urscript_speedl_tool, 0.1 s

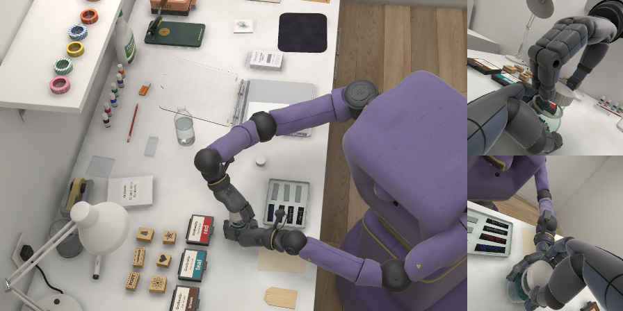R -61 1628 1048, -1 100 -1, 69 0 -72, 42, tips 17 11 105, 26 68 106, 7 68 106. L -68 1691 1057, -45 39 81, 89 6 46, 45, tips 18 -9 105, 26 -69 107, 7 -69 107. Camera 1729, -4 79 61, 100 5 0

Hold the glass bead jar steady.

speedl(in_tool([-0.006, -0.002, 0.010, 0.00, 0.00, 0.00]), a=5) # right
rq_move(173) # right
set_thumb([0.000, 0.000, 0.000]) # right
set_index([0.000, 0.000, 0.000]) # right
set_middle([0.000, 0.000, 0.000]) # right
speedl(in_tool([0.000, 0.000, 0.000, 0.00, 0.00, 0.00]), a=5) # left
rq_move(163) # left
set_thumb([-0.016, 0.000, -0.001]) # left
set_index([0.000, 0.000, 0.000]) # left
set_middle([0.000, 0.000, 0.000]) # left
